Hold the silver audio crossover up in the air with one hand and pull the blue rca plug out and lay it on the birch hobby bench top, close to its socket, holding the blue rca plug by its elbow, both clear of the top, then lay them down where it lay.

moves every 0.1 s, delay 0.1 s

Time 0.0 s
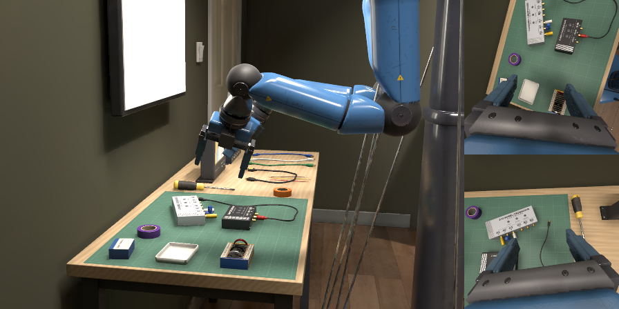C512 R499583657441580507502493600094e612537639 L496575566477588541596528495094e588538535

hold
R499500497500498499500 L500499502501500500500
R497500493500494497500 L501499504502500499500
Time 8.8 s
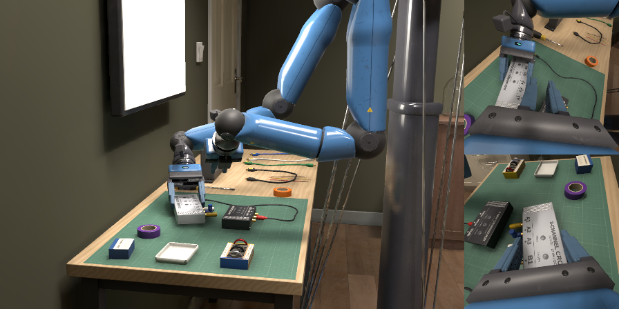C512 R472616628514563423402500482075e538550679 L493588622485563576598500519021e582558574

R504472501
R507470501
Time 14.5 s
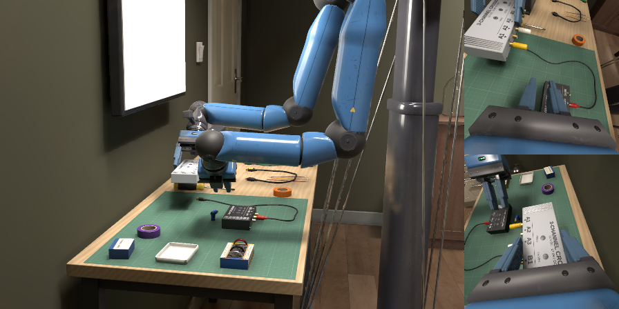C512 R470596660491562422401500511075e554555688 L496602623513564575599498485024e568558575

R498499510500503500500 L487511488498516501500
L488511489498515502500
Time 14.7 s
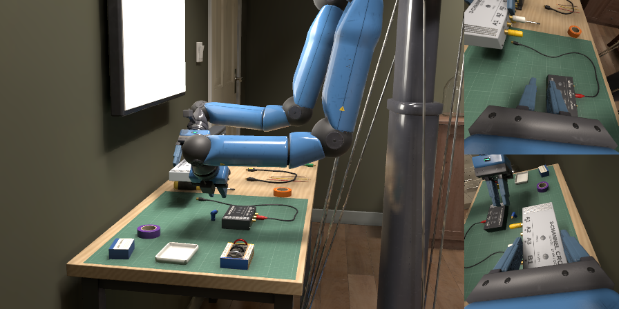C512 R469596664488562423401500515075e554555689 L494605620519565574597499476024e560557575

L491509490499512502500
L493506492499509501500
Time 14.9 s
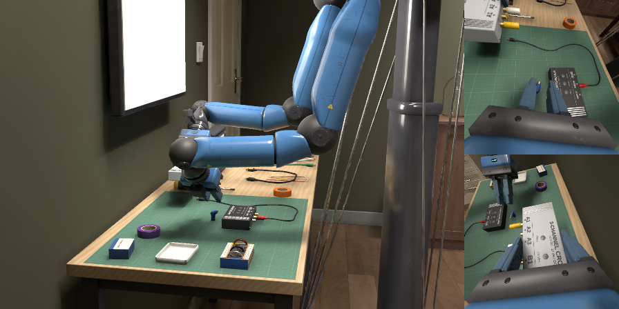C512 R469596666487563423401500516075e554555689 L490608617529566569592500462024e552555575

hold
L500500499
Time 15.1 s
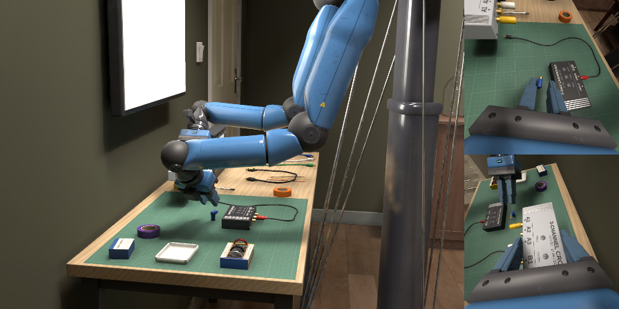C512 R469596665487563423401500516075e554555689 L489609615533566567589500455024e548554575

L501500500
hold
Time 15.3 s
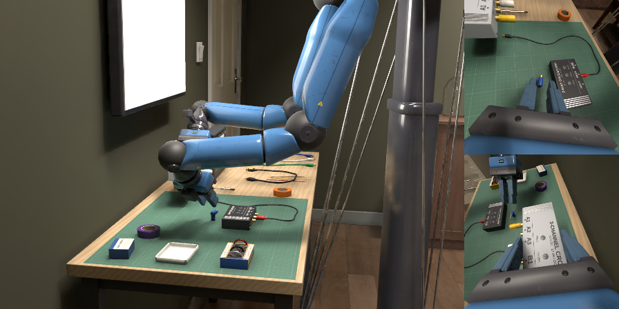C512 R469596665487563423401500516075e554555689 L488609615534567566589500454024e547554575

hold
hold
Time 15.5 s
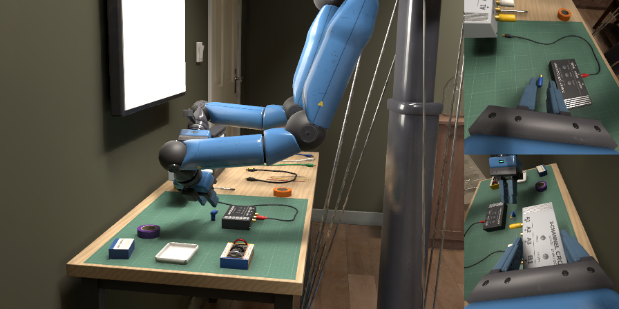C512 R469596665487563423401500516075e554555689 L489610615534567566589500455024e547554575

L502505503
L504511506
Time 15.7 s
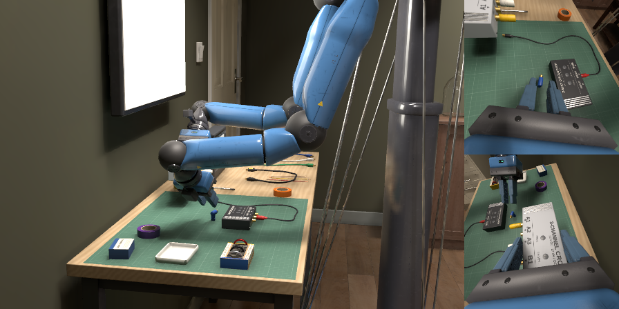C512 R469596665487563423401500516075e554555689 L488610615534567566589500455024e547554575

L505515508
L505516509500499501500
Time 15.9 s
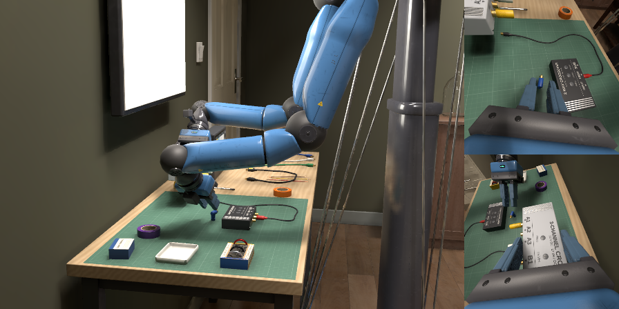C512 R469596665487563423401500516075e554555689 L489613617534567566589500455024e547554575

L504514507
L503511504
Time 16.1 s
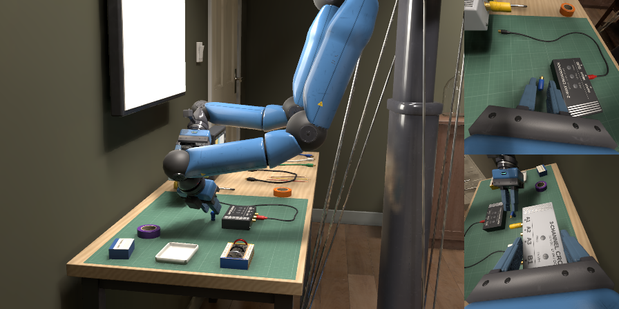C512 R469596665487563423401500516075e554555689 L490616619533567566589500455024e548554576

L501508503
L501505502
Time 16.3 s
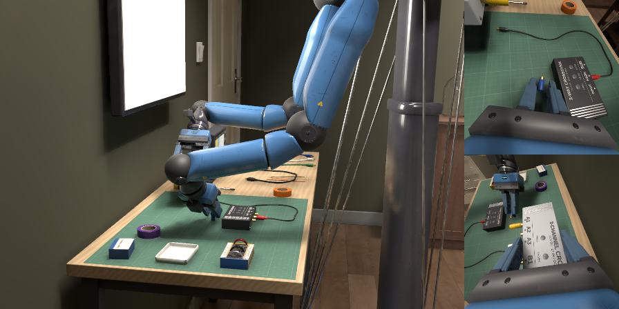C512 R469596665487563423401500516075e554555689 L491619620533567567590500456024e548554576

L501502501
hold
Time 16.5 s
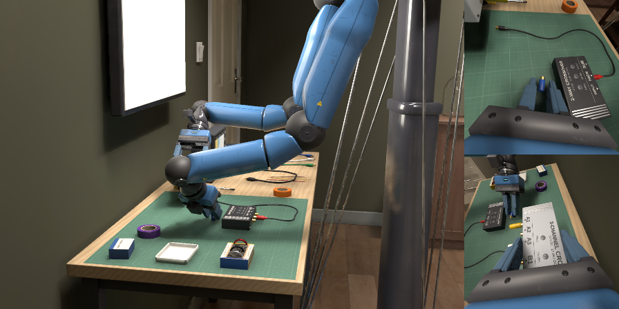C512 R469596665487563423401500516075e554555689 L491620620533567567590501455024e547554576

hold
L500499500500500500476
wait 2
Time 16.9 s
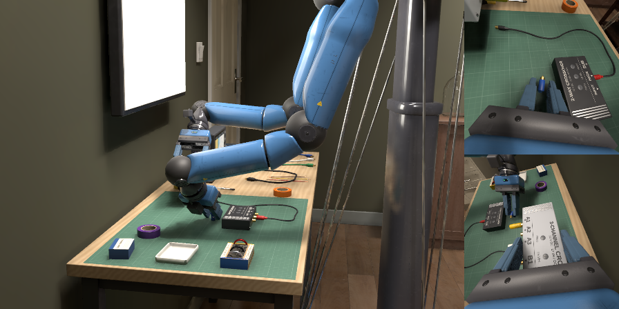C512 R469596665487563423401500516075e554555689 L491620620533567567590501456024e547554576

L501500500
hold
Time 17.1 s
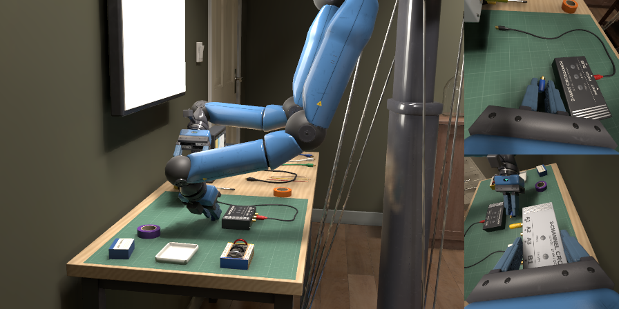C512 R469596665487563423401500516075e554555689 L491620620533567567590500455012e547554576

hold
L501498500
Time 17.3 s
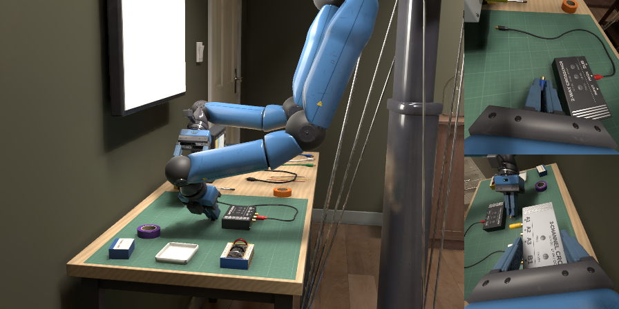C512 R469596665487563423401500516075e554555689 L491620620533567567590501456011e547554576

L501495501
L501490502
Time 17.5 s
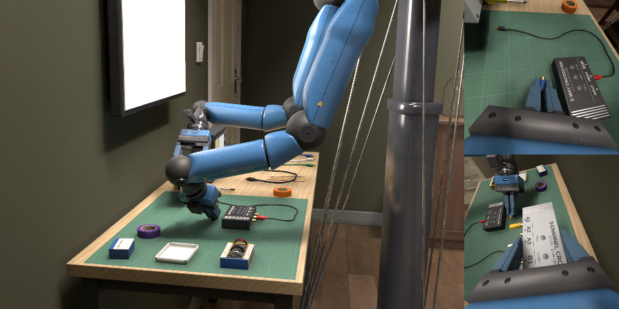C512 R469596665487563423401500516075e554555689 L491619620533567567590500456011e547554576

L501485502
L502483502
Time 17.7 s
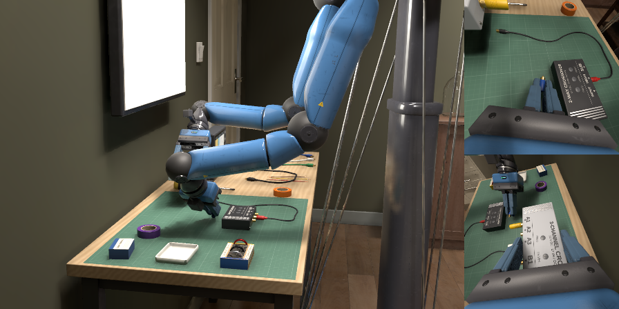C512 R469596665487563423401500516075e554555689 L491618621533567567590501456011e548554576

L502485502
L502490502
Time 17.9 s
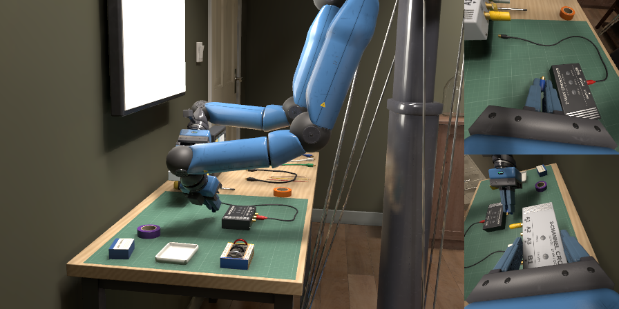C512 R469596665487563423401500516075e554555689 L492613621533567566590501456011e550555577

hold
L500499500
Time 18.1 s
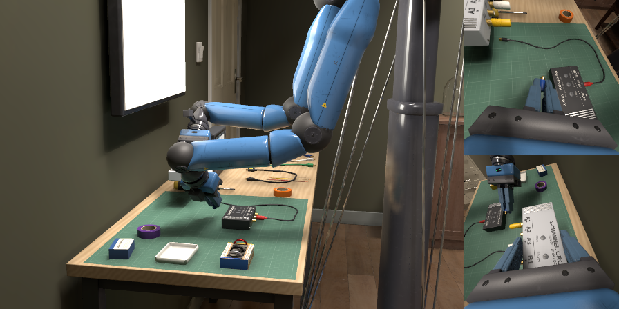C512 R469596665487563423401500516075e554555689 L492612622533567567590501456011e551555577

hold
hold
